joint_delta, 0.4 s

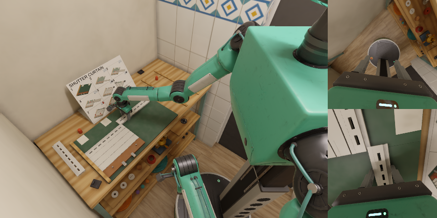R joints 32 12 7 44 7 -77 115, 638 -424 23, 0 0 -100, 77 -63 0, 49. L joints 18 29 -67 123 28 -102 73, 303 81 167, 0 0 -100, 0 -100 0, 74. Torso joints 945. Base. Camera 377 347 980, 0 -66 -75, -100 0 0

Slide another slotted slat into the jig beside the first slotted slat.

R509496497485498506502490 L500500500500501500500500 B500500500
